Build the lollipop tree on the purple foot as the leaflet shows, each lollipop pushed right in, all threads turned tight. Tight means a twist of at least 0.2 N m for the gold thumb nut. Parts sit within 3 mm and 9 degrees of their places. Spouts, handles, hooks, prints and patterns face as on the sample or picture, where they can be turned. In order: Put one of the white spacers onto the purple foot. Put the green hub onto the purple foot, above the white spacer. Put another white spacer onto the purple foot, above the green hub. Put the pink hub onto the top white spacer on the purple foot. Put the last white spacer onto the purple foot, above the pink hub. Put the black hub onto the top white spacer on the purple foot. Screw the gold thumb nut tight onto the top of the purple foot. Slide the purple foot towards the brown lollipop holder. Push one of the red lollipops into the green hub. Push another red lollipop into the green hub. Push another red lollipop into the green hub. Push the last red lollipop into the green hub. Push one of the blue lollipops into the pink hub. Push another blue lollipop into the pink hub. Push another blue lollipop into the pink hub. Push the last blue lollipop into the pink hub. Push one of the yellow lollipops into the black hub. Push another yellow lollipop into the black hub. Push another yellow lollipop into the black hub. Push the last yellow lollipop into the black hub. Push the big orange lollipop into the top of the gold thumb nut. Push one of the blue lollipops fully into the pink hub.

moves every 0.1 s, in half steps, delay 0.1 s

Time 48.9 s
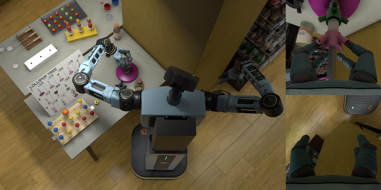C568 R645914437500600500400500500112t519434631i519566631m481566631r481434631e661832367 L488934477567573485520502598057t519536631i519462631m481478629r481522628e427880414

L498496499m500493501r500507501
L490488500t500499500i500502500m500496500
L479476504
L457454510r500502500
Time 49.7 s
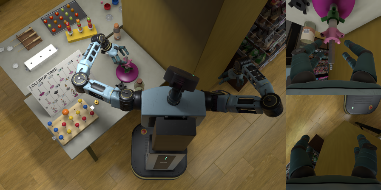C568 R644914437500600500400500500112t519434631i519566631m481566631r481434631e661832367 L480925480567573485519502598050t519533631i519467631m481468631r481532631e426878413

L425494561498488522500t500489498i500517497m500517497r500484497
L424538585499476534500t500495499i500507499m500506499r500494499e530498559
L426574602500466546500t500502500i500498500m500497500r500503500
L429602610501458554500t500505501
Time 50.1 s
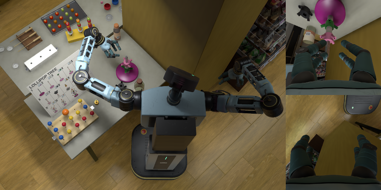C568 R644914437500600500400500500112t519434631i519566631m481566631r481434631e661832367 L468921488561578488514504599030t519524630i519478630m481479630r481521630e429877418

L435618609503456558500i500494501r500507501
L445622597505458552500m500497501r500503501
L457614581507466543500
L473594555507476531500
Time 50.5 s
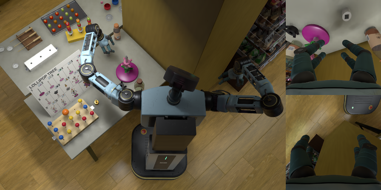C568 R644914437500600500400500500112t519434631i519566631m481566631r481434631e661832367 L457938505539592499491505599042t519529631i519471631m481471631r481529631e437879429

L484570533507484521500
L493542515
hold
hold
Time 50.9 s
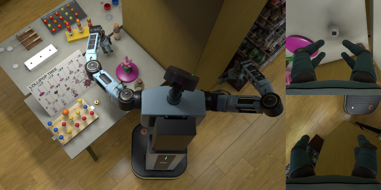C568 R645914437500600500400500500112t519434631i519566631m481566631r481434631e661832367 L453950512527596505480501598042t519529631i519471631m481470631r481529631e442883434

hold
hold
hold
L501514498
L503528500
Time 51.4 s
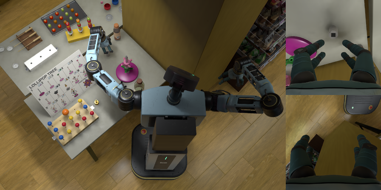C568 R645914437500600500400500500112t519434631i519566631m481566631r481434631e661832367 L453952513526597506479500598042t519529631i519471631m481470631r481529631e442883434

L506550499
L507566501499498502500
L506566499
L506556499t500494500i500506500m500506500r500494500
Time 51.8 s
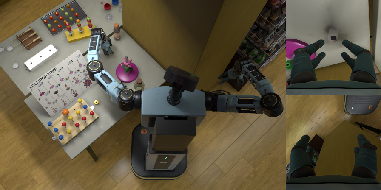C568 R645914437500600500400500500112t519434631i519566631m481566631r481434631e661832367 L454958513525597505479500598042t519529631i519471631m481470631r481529631e444886436

L504536498t500488500i500512500m500512500r500488500
L501518498t500488500i500512500m500512500r500488500
Lt500495500i500505500m500506500r500494500
Lt500492496i500514495m500513495r500487495
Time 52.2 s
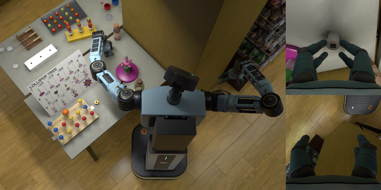C568 R645914437500600500400500500112t519434631i519566631m481566631r481434631e661832367 L454965513525597505478500598026t519520631i519478631m481479631r481521631e448889437

Lt500480490i500532484m500529485r500472485
Lt500470483i500544470m500540472r500460472
Li500544470m500530477r500470477
L500498497t500469484i500546469m500528479r500472479
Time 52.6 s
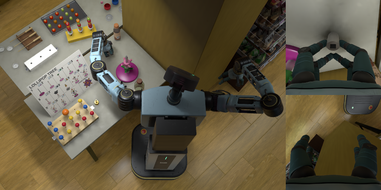C568 R645914437500600500400500500112t519434631i519566631m481566631r481434631e661832367 L454965513525597505478500598022t519518630i519480631m481495625r481505625e448889437

L500488497t500474488i500540476m500522485r500478485
L500472497t500480492i500533483m500515492r500485492
L504440495501498498500t500486496i500525490m500507497r500493497
L509408489501496498500
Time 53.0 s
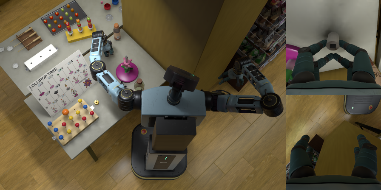C568 R644914437500600500400500500112t519434631i519566631m481566631r481434631e661832367 L454964513525597505478500598022t518518630i519480631m481495626r481505625e447888437

L523378477500492500500t500485495
L537358463500488500500t500481492i500529486m500513493r500487493
L553350448500484500500t500478491i500534483m500517490r500483490
L562348437500480500500t500475489i500538479m500521487r500479487
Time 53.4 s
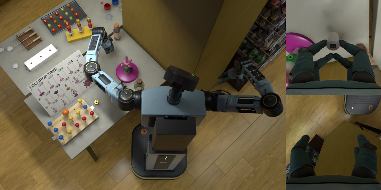C568 R644914437500600500400500500112t519434631i519566631m481566631r481434631e661832367 L457948511525597507475500597023t518519630i519480631m481494626r481506626e439881432

L572354427498478499500t500473486i500541474m500524483r500476483e455446447
L578358419498476499500t500470484i500545470m500527479r500473480
L585364414498476499500t500469483i500546468m500529478r500472478
L589372412498478499500t500470484
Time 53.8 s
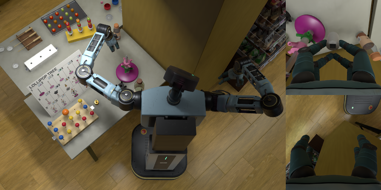C568 R644914437500600500400500500112t519434631i519566631m481566631r481434631e661832367 L467926501523597510464499593022t518518630i519480631m481495626r481505626e431873422

L590384411497480498500m500528478
L588398414497484498500
L576426422497488498500
L562456437498492499500
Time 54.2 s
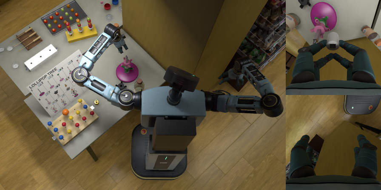C568 R645914437500600500400500500112t519434631i519566631m481566631r481434631e661832367 L481907488522597513453499588022t518518630i519480631m481495626r481505626e428868417

L542488456
L523510474
L510516487498498499500t500472486i500544471m500526481r500474481
Lt500477490i500537479m500519488r500481488
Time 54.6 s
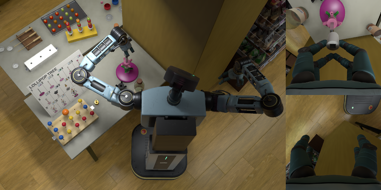C568 R645914437500600500400500500112t519434631i519566631m481566631r481434631e661832367 L489902480522597514450499587022t518518630i519480631m481495626r481505626e428867417

L500506497498500499500t500483494i500530486m500512494r500488494
Lt500486495i500525489m500507496r500493496
Lm500508496
L501498498r500492496
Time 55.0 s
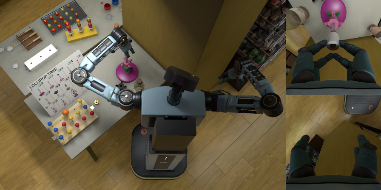C568 R645914437500600500400500500112t519434631i519566631m481566631r481434631e661832367 L489904480522597513450500586023t518519630i519480631m481494627r481506626e427867416

L501500498
L500508500497498500500
L500518500
L499530502
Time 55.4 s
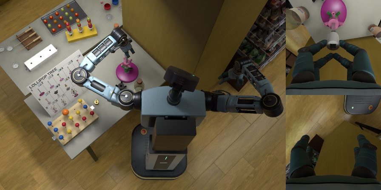C568 R645914437500600500400500500112t519434631i519566631m481566631r481434631e661832367 L489905480522597512450501586023t518519630i519480631m481494627r481506626e428867417

L500538500
L498552499
L500564497
L500576497500500500500
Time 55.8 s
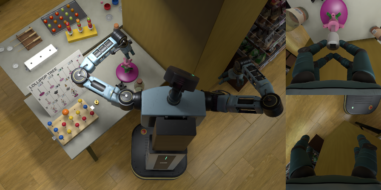C568 R645914437500600500400500500112t519434631i519566631m481566631r481434631e661832367 L489911480522597512449501586023t518519630i519479631m481494627r481506626e427869417

L500582497
L500572497t500482494i499530486m500513493r500487493
L500556497t500488496i500521492m500507496r500493496
Lt500496499i500507498m500502499r500498499
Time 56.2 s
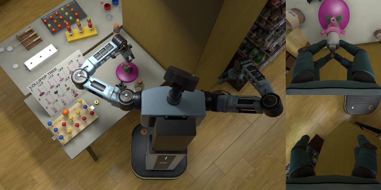C568 R645914437500600500400500500112t519434631i519566631m481566631r481434631e661832367 L489923480522597511449502586023t518519631i519480631m481494627r481506626e427872416

Lt500501500i500499500m500499500r500501500
Lt500503500i500497500m500497500r500503500
Lt500505500i500495500m500495501r500505501
Lt500511500i500489500m500483503r500517503
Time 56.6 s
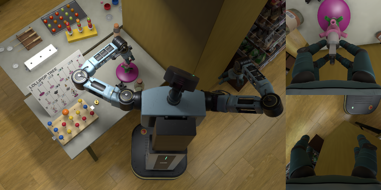C568 R645914437500600500400500500112t519434631i519566631m481566631r481434631e661832367 L489926480522597511449502586028t518521631i519477631m481492627r481508627e427873416

Lt500508500i500492500m500482504r500518504
Lt500504500i500497500m500484503r500516503
hold
L498496499m500495501r500505501
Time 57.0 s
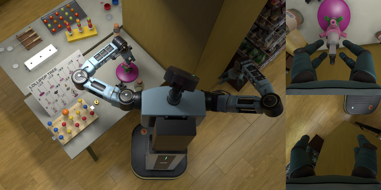C568 R645914437500600500400500500112t519434631i519566631m481566631r481434631e661832367 L489926480522597511449501586044t518530631i519469631m481475631r481525630e427873416

L495486496m500497500
L492468494r500502500
L486434489e491478488
L477400484500502500500t500506500i500495500m500494500r500507500e492472484
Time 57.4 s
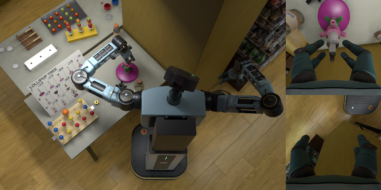C568 R645914437500600500400500500112t519434631i519566631m481566631r481434631e661832367 L488923480522597511449502586043t518529631i519470631m481471631r481529631e427873415

L468374475500508500500i500494500m500493500e493464479
L463368466497520500500
L461400449496532502500r500503500
L459448432494548501500
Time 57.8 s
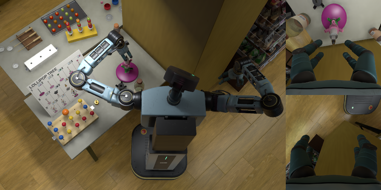C568 R645914437500600500400500500112t519434631i519566631m481566631r481434631e661832367 L484905476523597510454501589053t518535631i519465631m481465631r481535631e425868412

L461518416493570499500
L465576405492592497500
L473620408492610491500
L480644416493620487500
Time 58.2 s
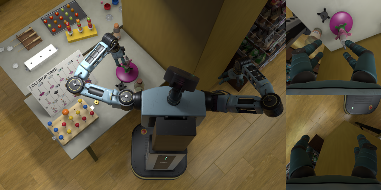C568 R645914437500600500400500500112t519434631i519566631m481566631r481434631e662832367 L478908464524597499489504599054t518535631i519465631m481464631r481536631e423868404

L488660427493624479500
L495668435494620475500
L501662447495604474500
L503648457497584478500
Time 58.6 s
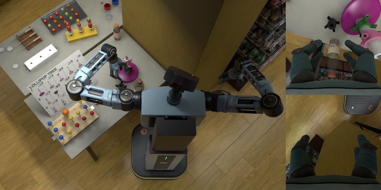C568 R645914437500600500400500500112t519434631i519566631m481566631r481434631e662832367 L476932452527594477552506585054t518535631i519465631m481464631r481536631e422872399

L503616470500556484500
L505582481500534490500
L503548490502518494500
hold
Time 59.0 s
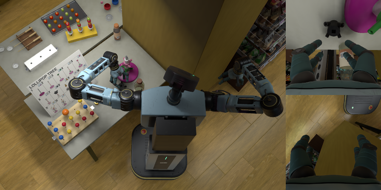C568 R644914437500600500400500500112t519434631i519566631m481566631r481434631e661832367 L477951447527591467576501564054t518535631i519465631m481464631r481536631e423877404

hold
L501500498500500500500
hold
hold
L500512497
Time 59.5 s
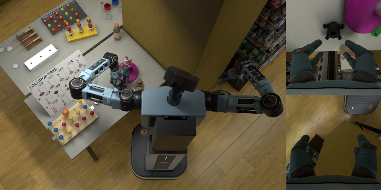C568 R645914437500600500400500500112t519434631i519566631m481566631r481434631e662832367 L477952447527591467577500563054t518535631i519465631m481464631r481536631e423877404

L501528496
L503550492e505506514
L506566492
L507566491
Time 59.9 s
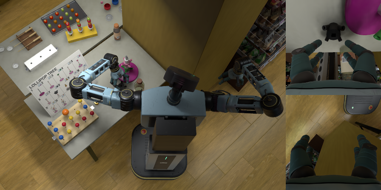C568 R645914437500600500400500500112t519434631i519566631m481566631r481434631e662832367 L477956447527591467577500563054t518535631i519465631m481464631r481536631e424878405

L506556492t500494500i500506500m500506500r500494500
L503536492t500488500i500512500m500512500r500488500
Lt500488500i500512500m500512500r500488500
Lt500488500i500512500m500512500r500488500
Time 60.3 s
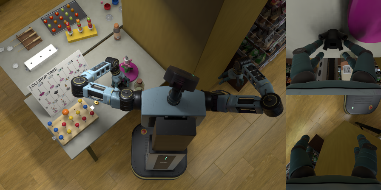C568 R645914437500600500400500500112t519434631i519566631m481566631r481434631e662832367 L478965446527590467577500563045t518530631i519469631m481469631r481531631e425880408

Lt500501500i500500499m500512500r500488500
Lt500494498i500511497m500508498r500492498
Lt500481493i500531488m500523489r500477489
Lt500469486i500545476m500535477r500465477
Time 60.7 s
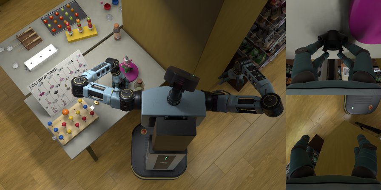C568 R645914437500600500400500500112t519434631i519566631m481566631r481434631e662832367 L478966446527591467577500563038t518526631i519472631m481482631r481518631e425880408

L500498500t500467484i500548471m500534476r500466476
L500488500t501466483i500550469m500526481r500474481
L500472500m500525482
L500444500502494501500
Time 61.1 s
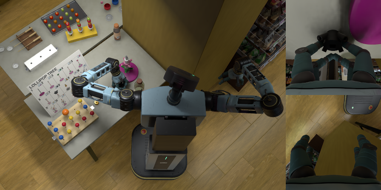C568 R645914437500600500400500500112t519434631i519566631m481566631r481434631e662832367 L478966446527591467577500563034t518524630i519473631m481495624r481505624e425880408

L502414501502484504500t500467484
L502382507504464508500
L506358515505442509500
L511344529507420511500
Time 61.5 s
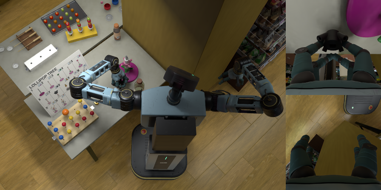C568 R644914437500600500400500500112t519434631i519566631m481566631r481434631e662832367 L478955446527592470572501569034t519524630i519473631m481495624r481505625e423877404

L515342539507406511500
L518346552505396507500
L520352562504390501500
L523358574504390495500
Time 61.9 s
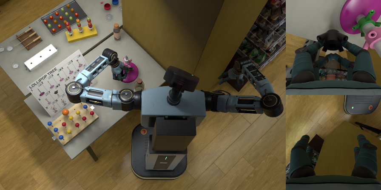C568 R644914437500600500400500500112t519434631i519566631m481566631r481434631e662832367 L480931452531594488535501594034t519524630i519473631m481495624r481505625e421871396

L528364585503392490500
L531378593503404487500
L533396597504418485500
L531430587503438487500
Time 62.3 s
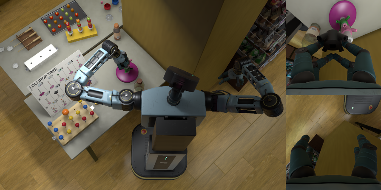C568 R644914437500600500400500500112t519434631i519566631m481566631r481434631e662832367 L484910465535593509478499598034t519524630i519473631m481495624r481505625e421869398

L525464572503458490500e516492551
L514496547502474494500
L507514523
L502518507501494498500
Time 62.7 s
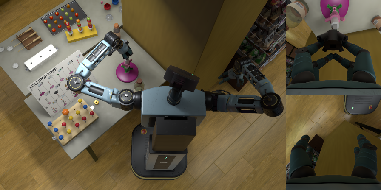C568 R645914437500600500400500500112t519434631i519566631m481566631r481434631e662831367 L488902478536591520452500588034t519524630i519473631m481495624r481505625e424868407

hold
hold
hold
hold
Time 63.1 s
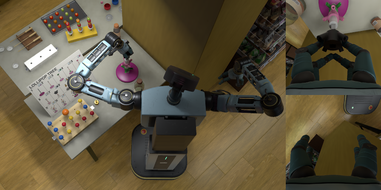C568 R644914437500600500400500500112t519434631i519566631m481566631r481434631e662831367 L489904479536591521450500586034t519524630i519473631m481495624r481505625e424868407

Li501550469
L501500498i501550469
L500506500500502497500i501550469
L499514502499504494500i501550469
L499526502498504493500t499467485i502550469
L498536499i502550469
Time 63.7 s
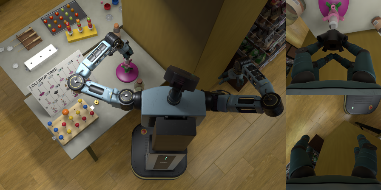C568 R645914437500600500400500500112t519434631i519566631m481566631r481434631e662831367 L489905480537590521450501587034t519524630i519473631m481495624r481505625e424869407

L498544499500496497500i502550469
L498550499500490500500i502550469
L498548499i502550469
L500542497500492500500t500474490i502541480m500520487r500480487
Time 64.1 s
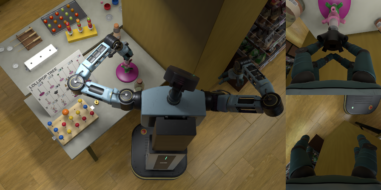C568 R644914437500600500400500500112t519434631i519566631m481566631r481434631e662831367 L489911480539590520450502586034t518524630i519473631m481495624r481505625e423870406

L501528498t500491498i501515496m500507497r500493497
L501512498t500501500i500499500m500499500r500501500
Lt500503500i500497500m500497500r500503500
Lt500505500i500496500m500496500r500504500
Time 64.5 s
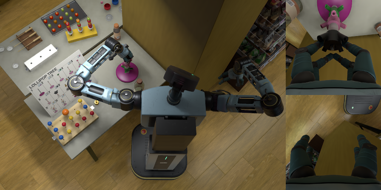C568 R644914437500600500400500500112t519434631i519566631m481566631r481434631e662831367 L488917480539590521447503585038t518525630i519471631m481493625r481507625e423871406

Lt500513500i500488499m500479504r500521504
Lt501511500i500490499m500476505r500524505
Lt501505501i500496500m500478505r500522505
Li500501500m500487502r500513502
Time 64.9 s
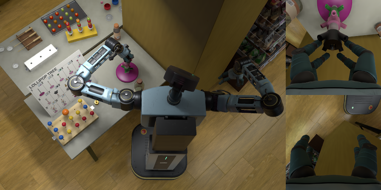C568 R645914437500600500400500500112t519434631i519566631m481566631r481434631e662831367 L489917480538590522447502585057t518536631i519463631m481479629r481521629e423871406

L498498499m500493501r500507501
L494488495r500504500
L489474491m500498500
L480450487m500498500
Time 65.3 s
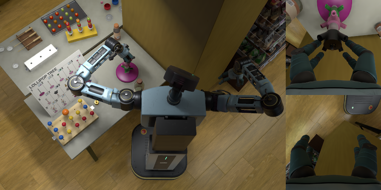C568 R645914437500600500400500500112t519434631i519566631m481566631r481434631e662831367 L488917480538590522447502585056t519536631i519463631m481466631r481534631e423871406

L469432481t500495499i500505500m500505500r500495500
L451430475500504503500m500505500
L432440470501508506500t500495500i500505500
L402462456501514508500t500497500i500505500m500504500r500496500
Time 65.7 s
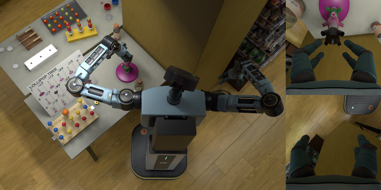C568 R645914437500600500400500500112t519434631i519566631m481566631r481434631e662831367 L483907477538590522447502585048t519532631i519467631m481469631r481531631e422868400

L377482440500518513500t500489498i500517497m500516497r500484497e488496412
L365506420498524516500t500496499i500506499m500506499r500494499e491500394
L364528404498530519500t500502501i500498501m500497501r500503501e496504388
L377550391497536520500
